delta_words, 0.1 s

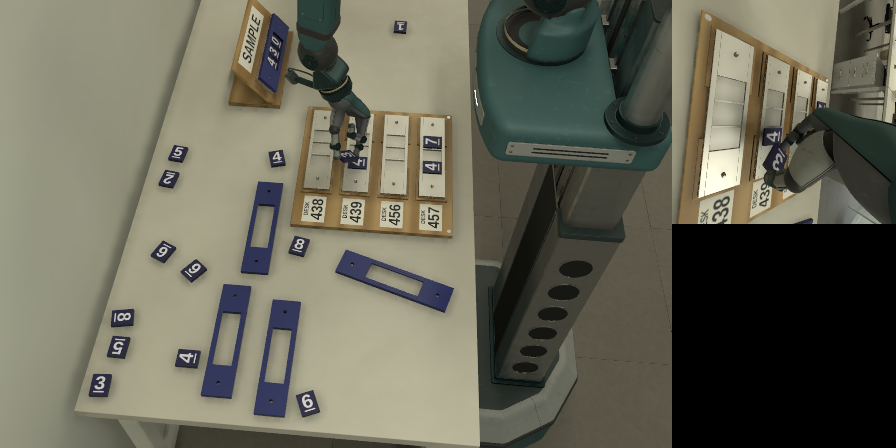R 27 1131 990, -9 81 -58, 77 43 48, 23, tips 15 20 124, 15 70 125, 7 44 64. Base. Camera 1989, 0 81 58, 100 0 0

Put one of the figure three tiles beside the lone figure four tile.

R right 12 down 7 away 24 tipaway 5 cw 19 tipright 11 close 15t500507499i501493499m500500500 B500500500
